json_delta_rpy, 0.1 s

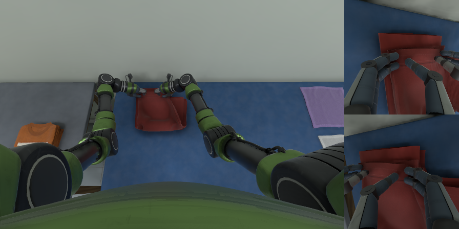R 605 64 838, 24 34 -91, 10 -94 -33, 11, tips 0 -15 145, 12 15 147, -12 12 145. L 605 187 838, 24 -34 -91, -8 -94 33, 12, tips 0 16 146, 12 -14 147, -12 -12 146. Base. Head 0 66. Camera 92 1 1693, 40 0 -91, 0 -100 0

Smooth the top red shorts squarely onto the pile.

{"right": {"position": {"x": 1.9, "y": 0.2, "z": 0.6}, "grip": 0.13}, "left": {"position": {"x": 1.9, "y": -0.2, "z": -0.4}, "grip": 0.13, "middle": {"middle_x": 0.0, "middle_y": -1.7, "middle_z": 0.6}}}
